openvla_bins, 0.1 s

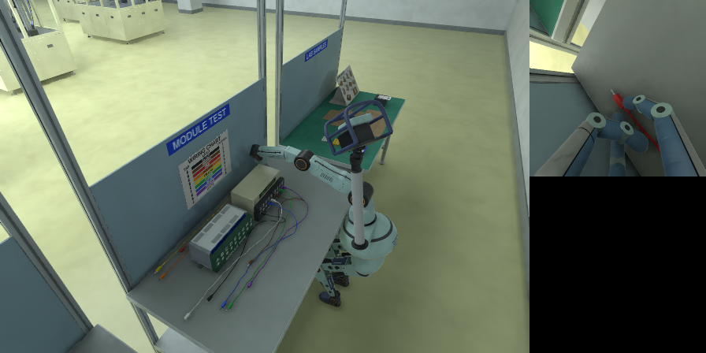R -1 -89 2266, 23 29 93, -27 94 -23, 26, tips 0 28 102, 15 9 147, -15 9 147. Base. Camera 1350, -1 -79 -61

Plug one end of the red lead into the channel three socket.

128 128 129 128 128 128 47 128 128 128 128 128 128 128 128 128 128 128 128
